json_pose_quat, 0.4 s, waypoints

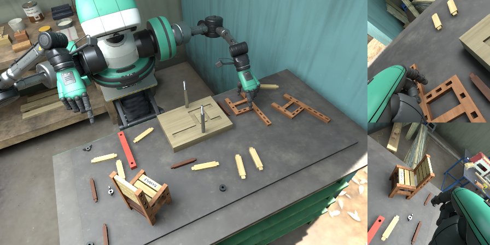R 462 -177 306, 2 0 -100, 100 0 2, 72, tips 15 -12 123, 15 106 124, 6 44 74, -10 40 66, -21 39 60. L 446 435 55, 0 0 -100, -100 2 0, 61, tips 15 5 124, 16 -98 125, 6 -43 75, -10 -40 66, -21 -39 60. Base. Camera 1126 -80 843, -64 21 -74, 40 91 -9
{"right": {"position": [0.462, -0.177, 0.306], "rotation": [0.007, 0.707, 0.707, 0.009], "gripper": 0.072, "thumb": [0.015, -0.012, 0.123], "index": [0.015, 0.106, 0.124], "middle": [0.006, 0.044, 0.074], "ring": [-0.010, 0.040, 0.066], "little": [-0.021, 0.039, 0.060]}, "left": {"position": [0.446, 0.435, 0.055], "rotation": [0.000, 0.699, -0.715, -0.001], "gripper": 0.061, "thumb": [0.015, 0.005, 0.124], "index": [0.016, -0.098, 0.125], "middle": [0.006, -0.043, 0.075], "ring": [-0.010, -0.040, 0.066], "little": [-0.021, -0.039, 0.060]}, "base": [0.000, 0.000, 0.000]}

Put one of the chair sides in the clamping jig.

{"right": {"position": [0.462, -0.177, 0.304], "rotation": [0.006, 0.707, 0.707, 0.008], "index": [0.016, 0.106, 0.124], "ring": [-0.010, 0.041, 0.067]}, "left": {"position": [0.445, 0.436, 0.054], "rotation": [0.001, 0.697, -0.717, -0.002], "ring": [-0.010, -0.040, 0.065], "little": [-0.021, -0.039, 0.059]}}
